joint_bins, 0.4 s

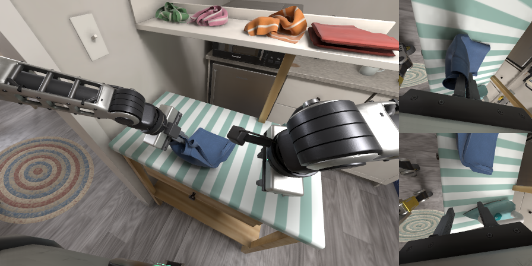R joints 85 37 -86 144 70 -100 17, 304 -109 1037, 32 -2 -95, 94 -5 32, 54. L joints 104 51 -124 127 62 -38 -24, 409 108 982, 35 -41 -84, 84 -26 48, 5. Torso joints 483. Base. Head 9 49. Camera 117 12 1354, 65 10 -75, 15 -99 0

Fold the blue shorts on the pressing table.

128 128 128 128 128 128 128 124 131 121 127 117 148 129 116 0 128 128 128 128 128 128
